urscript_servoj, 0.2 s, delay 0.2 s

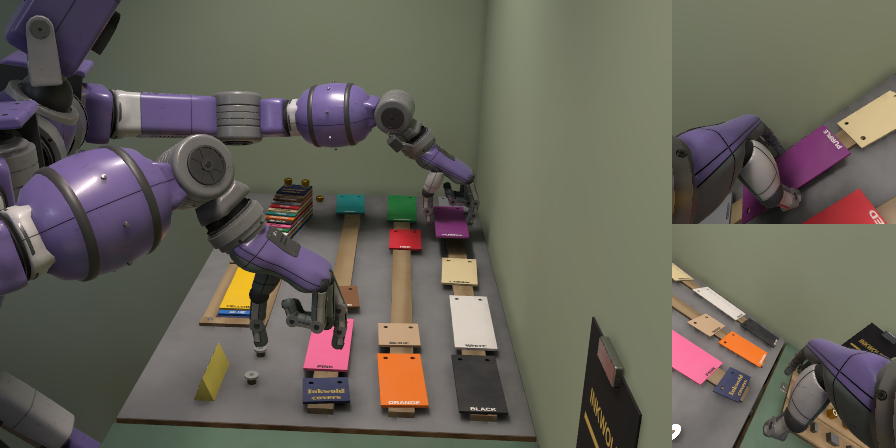R joints 124 97 -80 131 -110 73 -132, 428 -377 123, 0 0 -100, 98 -21 0, 48, tips 15 4 125, 15 90 126, 6 44 74, -10 40 66. L joints 112 22 -68 44 65 -58 8, 759 174 48, 2 0 -100, -97 23 -2, 35, tips 15 -12 124, 15 -81 125, 6 -44 73, -10 -40 65. Torso joints 351. Base. Camera 358 -1176 558, 13 93 -35, 99 -14 0
servoj([2.1572, 1.6917, -1.3996, 2.2798, -1.9144, 1.2765, -2.2952]) # right
rq_move(127) # right
set_thumb([0.015, 0.004, 0.125]) # right
set_index([0.015, 0.090, 0.126]) # right
set_middle([0.006, 0.044, 0.074]) # right
set_ring([-0.010, 0.040, 0.066]) # right
servoj([1.9480, 0.3759, -1.1791, 0.7657, 1.1350, -1.0115, 0.1314]) # left
rq_move(161) # left
set_thumb([0.015, -0.012, 0.124]) # left
set_index([0.015, -0.081, 0.125]) # left
set_middle([0.006, -0.044, 0.073]) # left
set_ring([-0.010, -0.040, 0.065]) # left
set_torso([0.351])
set_base([0.000, 0.000, 0.0000])

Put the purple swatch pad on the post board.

servoj([2.1577, 1.6915, -1.3989, 2.2800, -1.9141, 1.2775, -2.2952]) # right
rq_move(126) # right
set_index([0.014, 0.091, 0.125]) # right
servoj([1.9903, 0.5728, -1.2290, 1.3125, 1.0886, -1.2049, 0.4800]) # left
rq_move(203) # left
set_thumb([0.016, -0.027, 0.123]) # left
set_index([0.016, -0.067, 0.124]) # left
set_middle([0.006, -0.044, 0.069]) # left
set_ring([-0.010, -0.040, 0.061]) # left
